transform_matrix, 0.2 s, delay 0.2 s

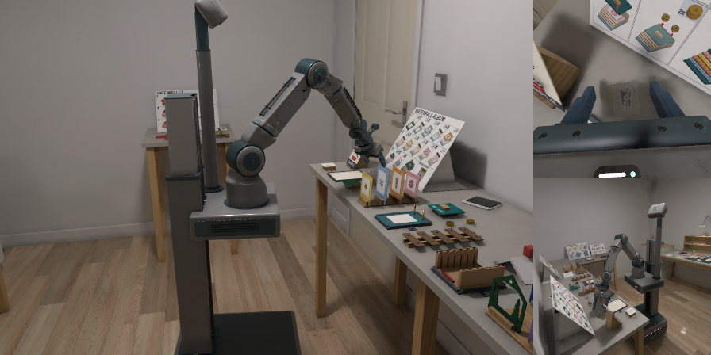R 620 363 50, 47 44 -76, 68 -73 0, 74. Base. Camera 89 -1500 564, 3 96 -29, 100 -4 -3
matrix: 0.559 0.684 0.469 0.620 0.522 -0.730 0.442 0.363 0.644 -0.003 -0.765 0.050; gripper: 0.074
base: 0.000 0.000 0.000

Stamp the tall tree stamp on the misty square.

matrix: 0.559 0.683 0.471 0.620 0.520 -0.731 0.443 0.366 0.646 -0.003 -0.763 0.047
